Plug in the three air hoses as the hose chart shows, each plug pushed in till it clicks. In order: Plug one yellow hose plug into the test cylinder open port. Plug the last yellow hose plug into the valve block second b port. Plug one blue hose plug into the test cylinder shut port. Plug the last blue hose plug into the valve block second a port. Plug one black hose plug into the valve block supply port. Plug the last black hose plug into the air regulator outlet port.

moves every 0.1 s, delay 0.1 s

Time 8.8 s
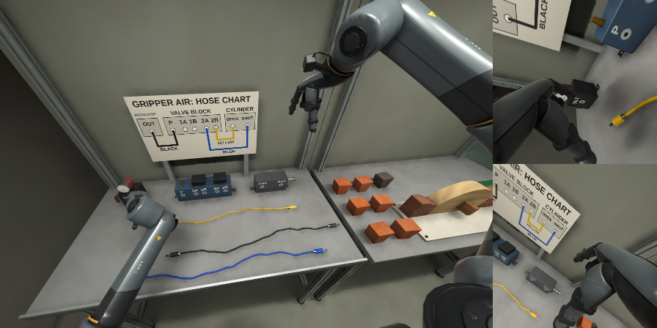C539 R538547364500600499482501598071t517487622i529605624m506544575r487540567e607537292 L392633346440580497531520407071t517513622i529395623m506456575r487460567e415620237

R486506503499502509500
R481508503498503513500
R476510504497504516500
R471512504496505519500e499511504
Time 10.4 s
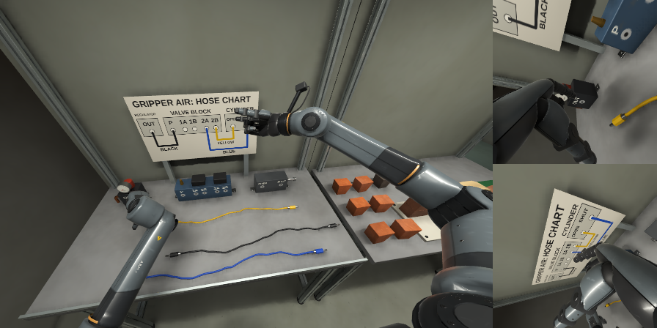C539 R491549374403478508490569572071t517487622i529605624m506544575r487540567e603567295 L392634345440580497531520407071t517513622i529395623m506456575r487460567e415620237

R511493516475514548500e493527495
R514493513479514545500e491524497
R517495510482514544500e489523498
R521498507484514542500e488522498
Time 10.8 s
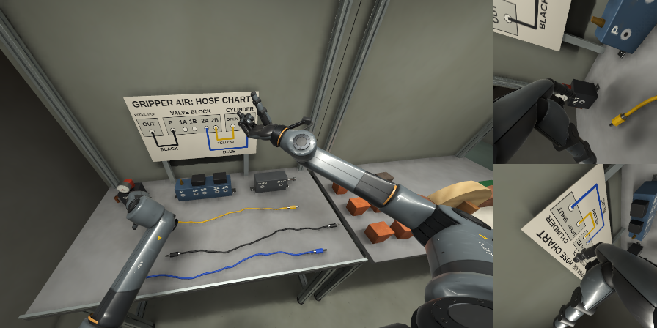C539 R497545383444430545450572548071t517487622i529605624m506544575r487540567e600578294 L392634345440580497531520407071t517513622i529395623m506456575r487460567e415620237

R525506506483515541500e488521498
R527515505483515540500e487521498
R529524502483516538500e487520497
R531532500482516539500e487520495
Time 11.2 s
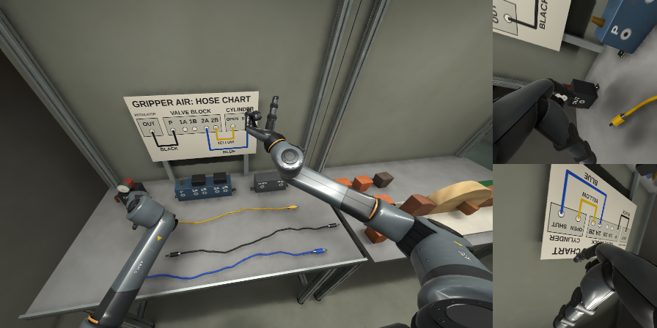C539 R508546387496427568425547547071t517487622i529605624m506544575r487540567e595588293 L392634346440580497531520407071t517513622i529395623m506456575r487460567e415620237

R534544498481517541500e486522493
R537558497479519546500e484525490
R537568496479520548500e484526486
R534570493482520546500e485524484
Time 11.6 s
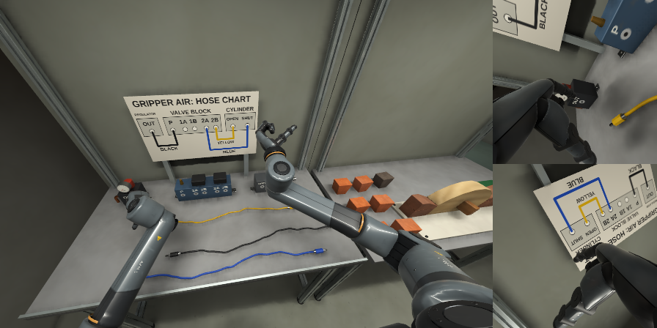C539 R527568387556472578421508560071t517487622i529605624m506544575r487540567e590597289 L392633346440580497531520407071t517513622i529395623m506456575r487460567e415620238

R531568490485521542500e487522483
R526562488488521537500e488520483
R522557485491521533500e489517484
R518553483492521529500e490515484
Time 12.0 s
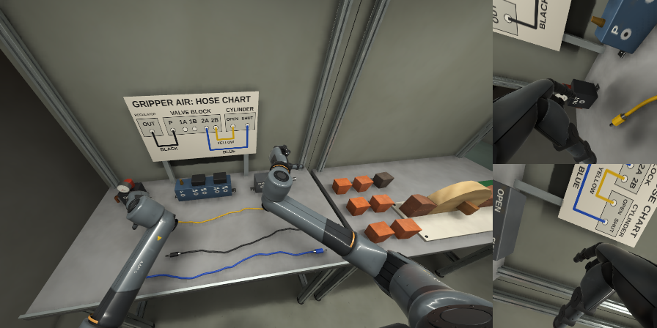C539 R541599382576533557447481582071t517487622i529605624m506544575r487540567e584607281 L392633346440580497531520407071t517513622i529395623m506456575r487460567e415620237

R515547482493520525500e491513486
R512540483495518521500e492511487
R510534484496516517500e493509488
R508528485496515514500e494507490
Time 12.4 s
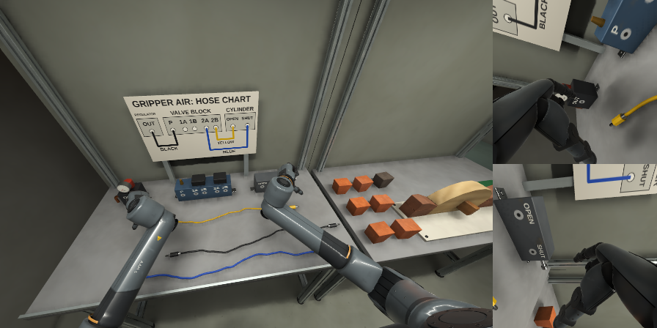C539 R548621374569566529483476595071t517487622i529605624m506544575r487540567e581612275 L392633345440580497531520407071t517513622i529395623m506456575r487460567e415620237

R506521487497512511500e495505493
R504516490498509507500e496504494
R502511493499506505500e497503496
R501505496
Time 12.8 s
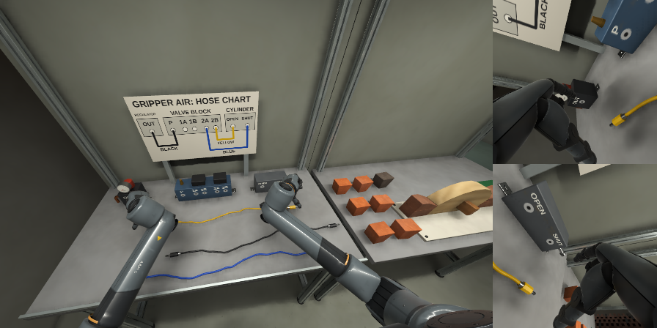C539 R550632368560579514505479598071t517487622i529605624m506544575r487540567e579615271 L392634346440580497531520407071t517513622i529395623m506456575r487460567e415620237

R501501499
hold
hold
hold
R499509501500501500500t500504501i499491501 L501509501t500496501i499509501
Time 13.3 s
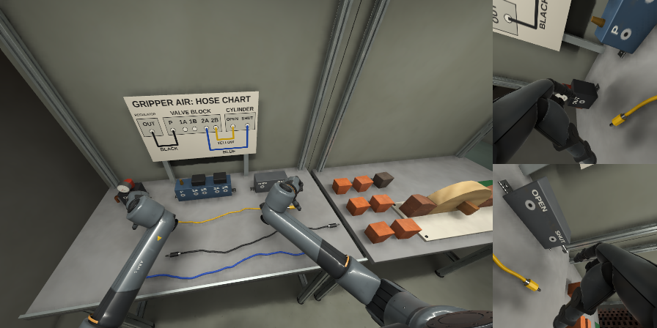C539 R551633367559580512507480598071t517487622i529605624m506544575r487540567e579615270 L392633346440580497531520407071t517513622i529395623m506456575r487460567e415620237

R499518502500502500500t500510502i499485502 L501519503500499500500t500490502i499515502
R500522502500502500500t500511502i499484498 L501524504500499499500t500489502i499516498
R500522502500502500500t500512500i499487492 L501524504500499499500t500488501i499513492
R500518502500502501500t500511496i499488486 L501520503t500489496i499512486
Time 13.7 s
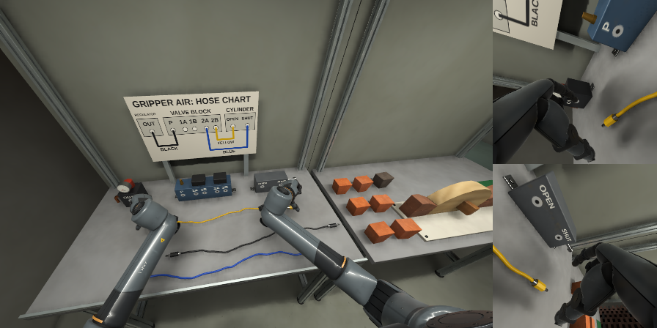C539 R551640367559580511510480597055t517495624i528591625m506544575r487540567e577616270 L393640347441580497532520407056t517505624i528409625m506456575r487460567e416620237

R500512502t500510491i499490487 L501514502500499500500t500491492i499510487
R500506501t500512485i499490492 L501507501t500490486i499510492
R499502500500500500500t500510487i499490497 Lt500490487i499510497
Rt500510492i500494499 Lt500489491i499506499
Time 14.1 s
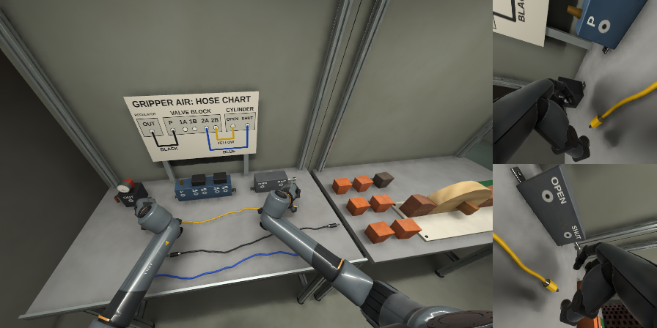C539 R551646368559581510512480597033t517510616i527576610m506544575r487540567e576617270 L393647348441581496533520408035t517491617i527424610m506456575r487460567e418620238

Rt500510497i500495500 Lt500489496i500505500
Rt500503499i500496499 Lt500495500i500501500
Rt501508498i499489496m500500498r500500498 Lt500496499i499508498m500501498r500500498
Rt500501500i500499500m500499500r500500501 Lt500501500i500501500m500501500r500500499
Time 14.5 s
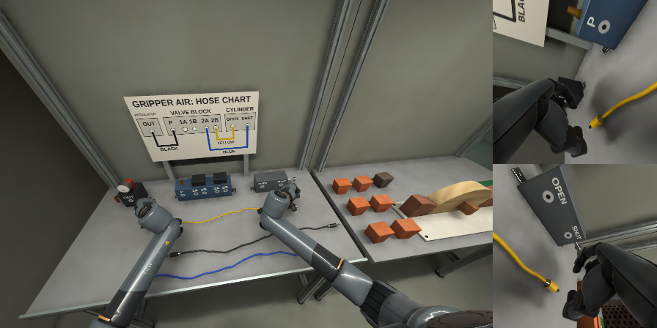C539 R550646368559580509512480597018t517521608i526568609m506544575r487540567e576617270 L393647348441581496533520408019t517479608i526431609m506456575r487460567e418620238

Rt500502500i500502501m500500501r500500501 Lt500497499
R500501500t500501500i500501501m500500501r500500501 L500501500t500497499i500502499m500499500
R500503499500500498500t499501501i500502501 L500503500500500502500t500498500i500499500m500499500r500500501
R500506499501500495500 L500506500499500504500t500497499i500503499r500499500
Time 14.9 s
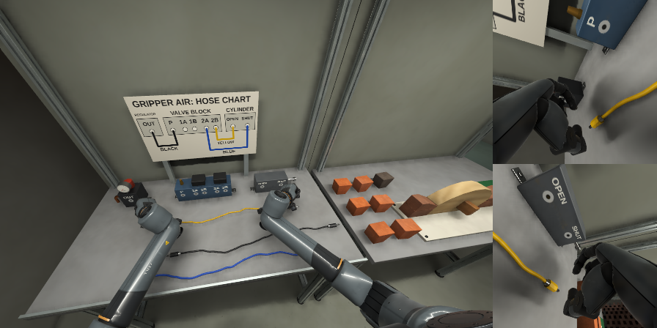C539 R550646368559580509512480597014t518524607i526566609m506544575r487540567e576617270 L393647348441581496533520408015t517476607i526433609m506457575r487460566e418620238

R500508500501499494500 L500508500499500506500t500500501i500497501
R499508500501499494500 L500508500499500506500
R500508500501499494500 L500509500499500506500r500500501
R500509499501499494500t500500499 L500509500500500507500
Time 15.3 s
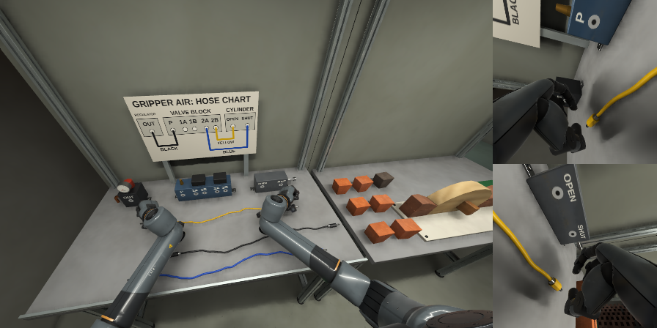C539 R551649368565575511509478597014t517525608i526567609m506544575r487540567e575617270 L393650348435576495532521408014t517475608i526433609m506456575r487459566e418620238

R500509499501499493500 L500509499499500507500
R500510499500500494500 L500509500499500506500
R500509500500500496500 L500510500500500504500t500500499
R500509500 L500510500500499502500
